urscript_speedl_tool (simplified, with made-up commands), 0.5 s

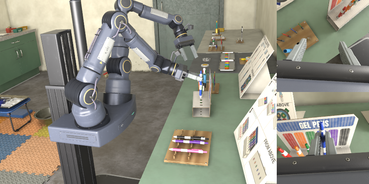R 265 470 1414, 91 37 -17, -19 0 -98, 10. L 262 425 1664, 30 85 -44, -82 0 -58, 70. Base. Camera 640, -3 34 94, 100 8 0

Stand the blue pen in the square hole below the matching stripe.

right: speedl(in_tool([-0.013, -0.004, 0.004, -0.01, 0.02, -0.01]), a=5)
right: rq_move(239)
left: speedl(in_tool([0.001, 0.000, 0.000, 0.00, 0.00, 0.00]), a=5)
left: rq_move(93)
set_base([0.000, 0.000, 0.000])
